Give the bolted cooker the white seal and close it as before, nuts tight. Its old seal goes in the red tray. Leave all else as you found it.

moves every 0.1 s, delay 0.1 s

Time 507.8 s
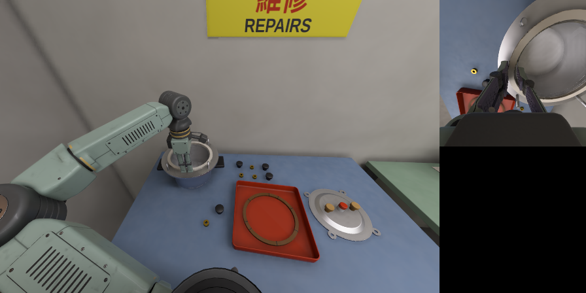C538 R468602351500600500493500600018e418559279

R532481494500513500500
R546487491500516500500
R558495488499517500500
R563498488499516500500
R565500488500516500500
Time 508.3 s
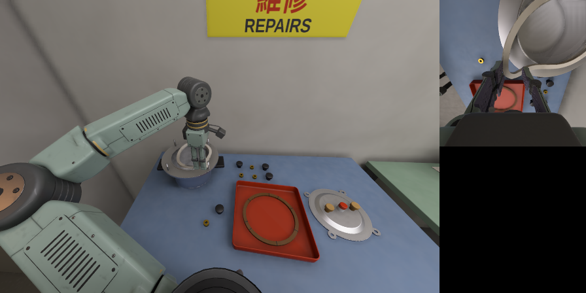C538 R486593348500600500517500599036e424554287

R566500488500517500500
R564500488500517499500
R564500487500516499500
R565500487500516499500
R565500488500517499500
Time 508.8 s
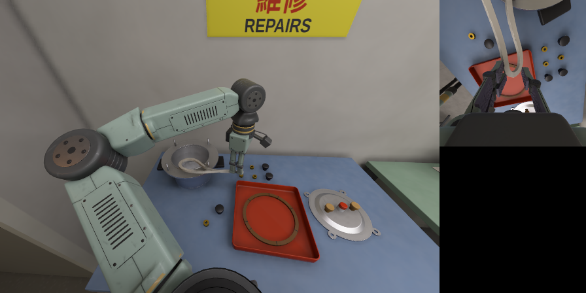C538 R520593341499600500545500589035e439549306

R565500488500517499500
R565500488500517499500
R564500488500516499500
R565500487500517499500
R565501487500516499500
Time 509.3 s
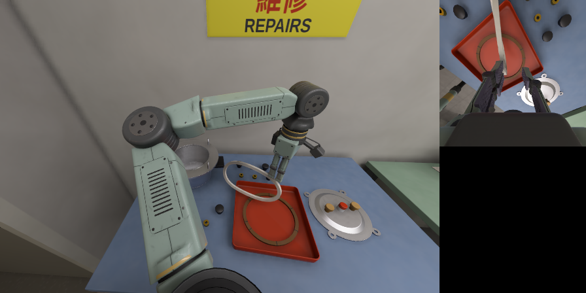C538 R553593335499600500569500572037e466546322

R565500487500517499500
R564500488500517499500
R560501489500516499500
R554507490500516499500
R547516492500516500500
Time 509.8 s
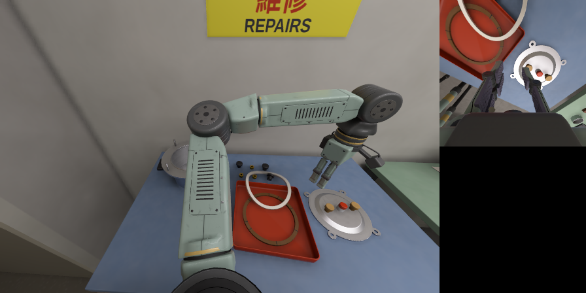C538 R586593329500600499587501549037e497546329

R535531495501516499500
R526543496501517499500
R514546498500516499500
R506542499500516499500
R502531500500513499500
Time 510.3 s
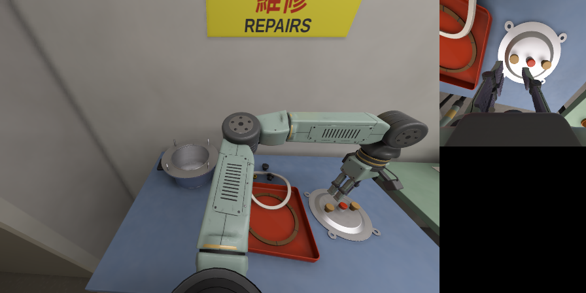C538 R604609325499600500598501521037e514555332

R500521500500510500500
R499512500500506500500
R499507500
hold
hold
